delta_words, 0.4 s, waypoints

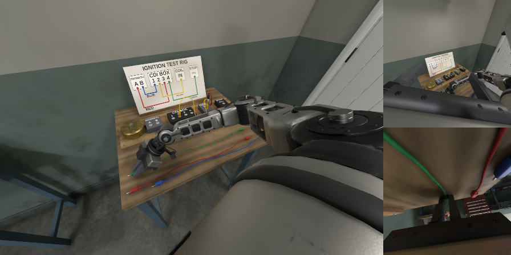R -220 484 239, -64 69 -33, 45 -1 -89, 11. L -224 -45 42, 21 18 96, 96 17 -24, 110. Base. Head -40 45. Camera 501, 0 71 71, 100 0 0

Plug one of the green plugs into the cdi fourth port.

R right 10 up 38 away 5 tipaway 4 ccw 1 tipleft 2 close 11 B500500500 E500500
